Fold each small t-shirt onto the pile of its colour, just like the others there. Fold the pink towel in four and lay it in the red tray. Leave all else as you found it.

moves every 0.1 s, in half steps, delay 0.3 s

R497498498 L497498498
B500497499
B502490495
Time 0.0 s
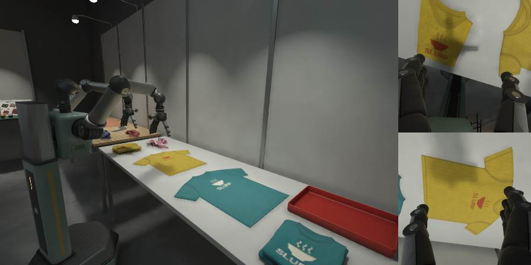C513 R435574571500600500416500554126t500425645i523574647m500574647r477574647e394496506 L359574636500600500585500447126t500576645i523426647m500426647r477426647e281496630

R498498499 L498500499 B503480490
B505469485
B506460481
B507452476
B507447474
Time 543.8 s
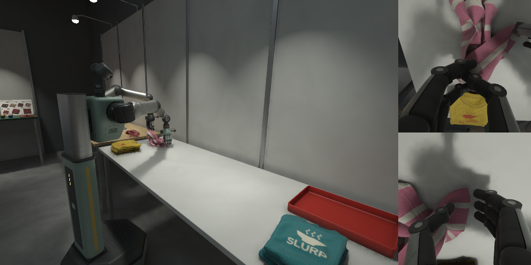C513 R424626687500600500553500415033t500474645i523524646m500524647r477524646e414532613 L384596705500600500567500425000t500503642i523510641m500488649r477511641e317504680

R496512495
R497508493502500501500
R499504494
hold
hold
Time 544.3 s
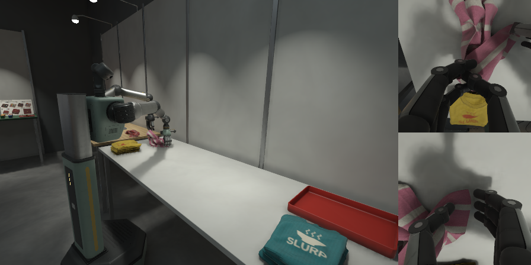C513 R424628687500600500553500415033t500474645i523524646m500524647r477524646e414533613 L384596705500600500567500425000t500503642i523510641m500488649r477511641e317504680

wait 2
R500498493
hold
R500498493
R500498493
hold
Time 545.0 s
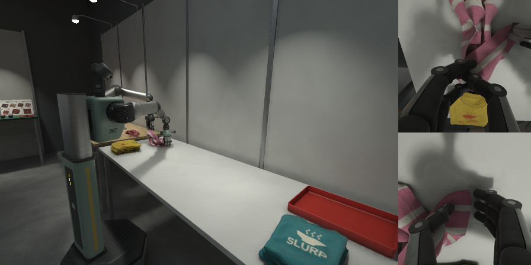C513 R424629687500600500553500415033t500474645i523524646m500524647r477524646e415533613 L384596705500600500567500425000t500503642i523510641m500488649r477511641e317504680

hold
hold
R499500494
R499504494
R500506496
R501504494
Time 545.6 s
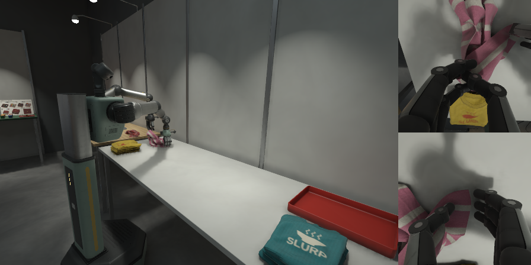C513 R424629687500600500553500415033t500474645i523524646m500524647r477524646e415533612 L384596705500600500567500425000t500503642i523510641m500488649r477511641e317504680

R500504493
R499504494
R500506496
Rt500501501
hold
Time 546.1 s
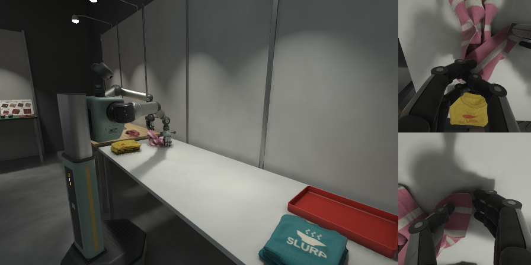C513 R424630687500600500553501415033t500474644i523524646m500524647r477524646e415534613 L384596705500600500567500425000t500503642i523510641m500488649r477511641e317504680

hold
hold
hold
Rt500499501
Rt500500501m500499500
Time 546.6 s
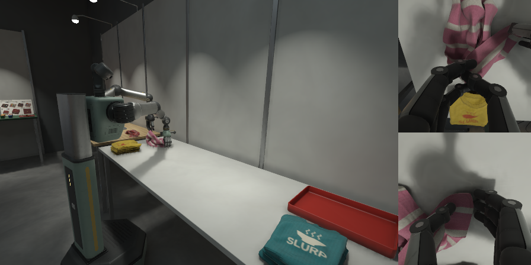C513 R424630687499600501553501415031t500475645i523524646m500524647r477524646e414535613 L384596705500600500567500425000t500503642i523510641m500488649r477511641e317504680

R501504491t500504500i500496500m500496500r500496500
Rt500505500m500495500r500495500
Rt500505500i500496500m500495500
Rt500505500i500496500m500495500r500495500
Rt500505500i500496500m500495500r500495500
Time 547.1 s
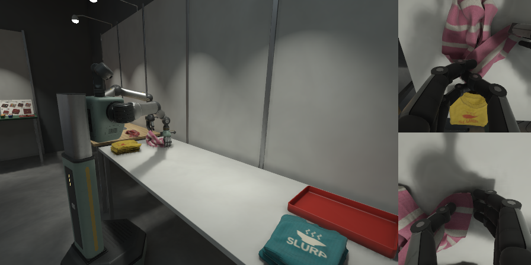C513 R424630687499600501553501415025t500478645i523521646m500521647r477520646e415534612 L384596705500600500567500425000t500503642i523510641m500488649r477511641e317504680

Ri500496500m500495500r500495500
Rt500504500i500496500m500495500r500495500
Rt500504500i500496500m500495500r500495500
Rt500504500i500496500m500495500r500495500
R500506493t500504500i500495500m500495500r500495500
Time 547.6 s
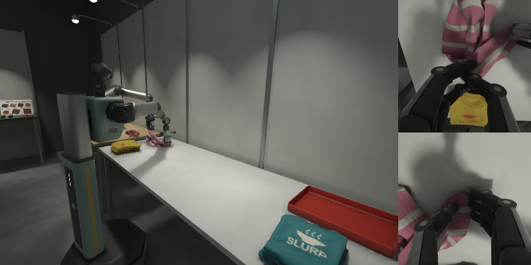C513 R424630687499600501553501415013t500483645i523515646m500514647r477514647e415534612 L384596705500600500567500425000t500503642i523510641m500488649r477511641e317504680

Rt500504501i500495500m500494500r500495500
R500504493i500495500m500495500r500495500
Rt500504500i500495500m500494499r500495500
Rt500499500i500495500m500493499r500495500
Ri500495500m500492499r500495500
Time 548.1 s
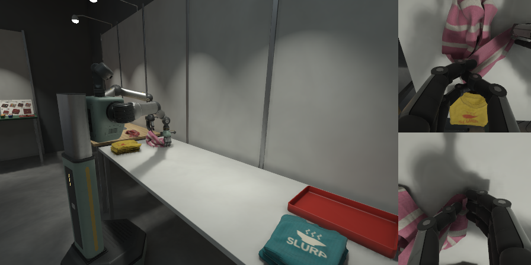C513 R424630687500600501553501415005t500487645i523509647m500509648r477507647e415534613 L384596705500600500567500425000t500503642i523510641m500488649r477511641e317504680

Ri500495500m500497499r500495500
R499504494t500502499i500499499m500496498r500499499
Rt500512495i500496497m500492496r500495497
Rt500519491i500493495m500487494r500492495
Rt500523488i500491495m500485493r500490494
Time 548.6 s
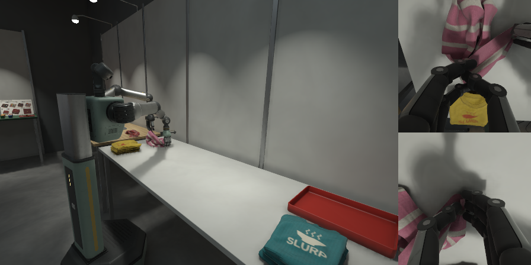C513 R424630687500600500552501415004t500486645i523503646m500507648r477501647e414534613 L384596705500600500567500425000t500503642i523510641m500488649r477511641e317504680

R497504493t500521489i500493497r500491495
Rr500492496
hold
hold
hold
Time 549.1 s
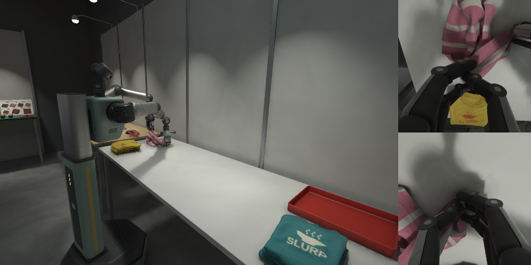C513 R424630687500600500553501415001t500490644i523495642m500508647r477498644e414534613 L384596705500600500567500425000t500503642i523510641m500488649r477511641e317504680

R500506493
hold
R500504493
hold
hold
R500506493
hold
R500504493
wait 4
R500494493
R499490490
R501480487
R502472485498500499500
R503468483
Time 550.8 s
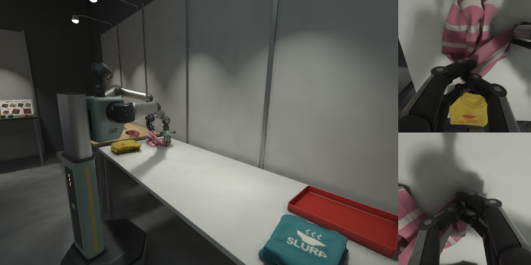C513 R424629686500600500553500415001t500490644i523494642m500509648r477497644e415533612 L384597705500600500567500425000t500503642i523510641m500488649r477511641e317504680

R503468480
R505470477
R505470477
R505470477
R504472479
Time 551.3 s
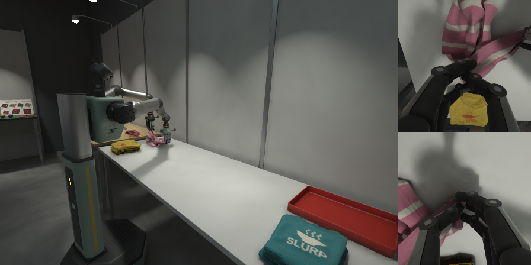C513 R425621682500600499553499415001t500490644i523494642m500509648r477497644e421526610 L384596705500600500567500426000t500503642i523510641m500488649r477511641e317504680

R502472478
R502472478
R504470479
R501472479
R501470479
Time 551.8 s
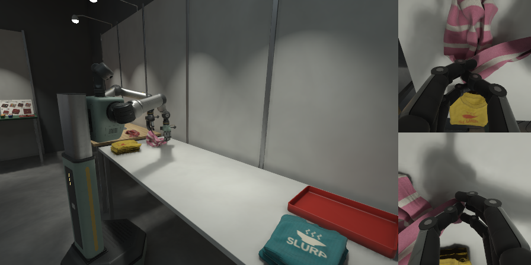C513 R426614678500600499552499415001t500490644i523494642m500509648r477497644e428518605 L384596705500600500567500425000t500503642i523510641m500488649r477511641e317504680

R502472478
R502472478
R501472479
R501470479
R500472477
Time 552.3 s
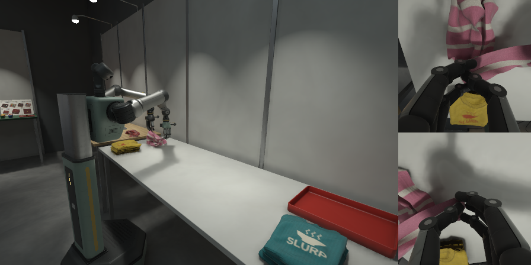C513 R427607673500600499552499415001t500490644i523494642m500509648r477497644e433512601 L384596705500600500567500425000t500503642i523510641m500488649r477511641e317504680

R500472477
R499472478
R500478481
R500486486
R500490493
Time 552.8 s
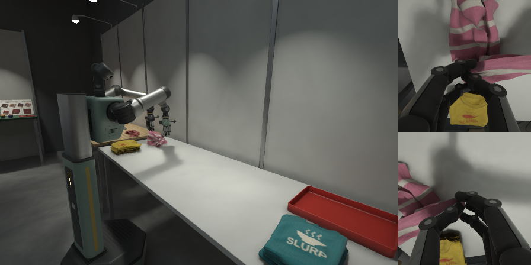C513 R427600668500600499552499415001t500490644i523494642m500509648r477497644e437506596 L384596705500600500567500425000t500503642i523510641m500488649r477511641e317504680

R500496496
hold
hold
hold
hold
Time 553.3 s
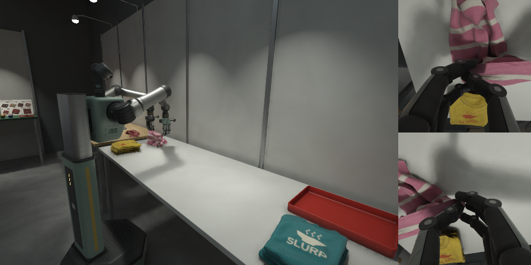C513 R427598667500600499552499415001t500490644i523494642m500509648r477497644e438505595 L384596705500600500567500425000t500503642i523510641m500488649r477511641e317504680

R499498497
R500498500
hold
hold
hold
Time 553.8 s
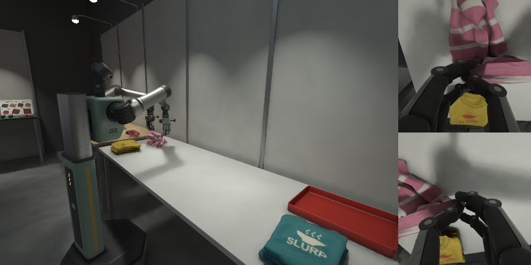C513 R427598667500600499552499415001t500490644i523494642m500509648r477497644e437505595 L384596705500600500567500425000t500503642i523510641m500488649r477511641e317504680

R500496496 L499496497
R500486496e501492503 L499486497e510490499
R499470497e501476503 L499470497e510474499
R499458497e498462503 L500456496e510462499
R498450496e496456502 L499448494e508458498
R499442497e494454501 L499442497e507454497
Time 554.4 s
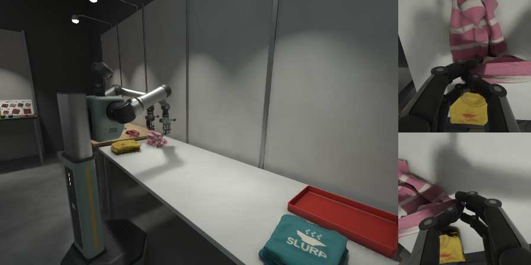C513 R427594667500600499552499415001t500490644i523494642m500509648r477497644e437502595 L385592705500600500567500425000t500503642i523510641m500488649r477511641e317501680

R499448497e496458502 L499450497e508458498
R499454497e498460503 L499454497e510460499
R499456497e498458503 L499454497e510458499
R500454496e498458503 L499452497e508458498
R500454496e498460503 L499454497e508460498
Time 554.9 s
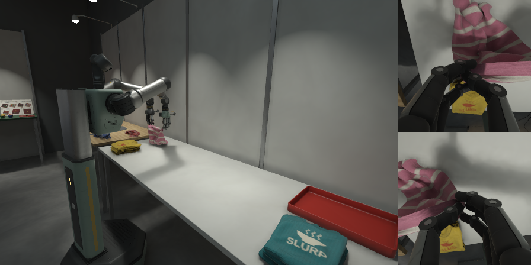C513 R427581667500600499552499415001t500490644i523494642m500509648r477497644e437489595 L384580705500600500567500425000t500503642i523510641m500488649r477511641e317488679

R500458496e498462503 L499458497e510464499
R499458497e498462503 L499458497e510462499
R499460497e498464503 L499460497e509464501
R499470497e499470506 L499470497e509468501
R499484497e500486504 L499484497
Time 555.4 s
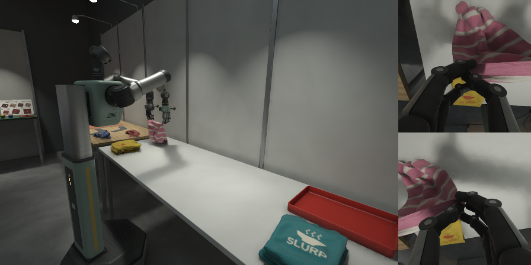C513 R427569667500600499552499415001t500490644i523494642m500509648r477497644e437477595 L385568705500600500567500425000t500503642i523510641m500488649r477511641e317476679

Re498498503
hold
hold
hold
hold
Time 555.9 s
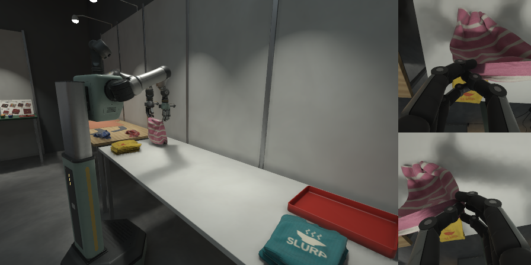C513 R427566667500600499552499415001t500490644i523494642m500509648r477497644e437473595 L385564706500600500567500425000t500503642i523510641m500488649r477511641e317471680

hold
R500498496
hold
hold
hold
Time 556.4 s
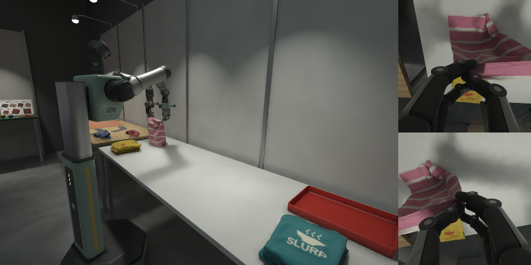C513 R427566667500600499552499415001t500490644i523494642m500509648r477497644e437472595 L385564705500600500567500425000t500503642i523510641m500488649r477511641e317471680

hold
hold
hold
hold
hold
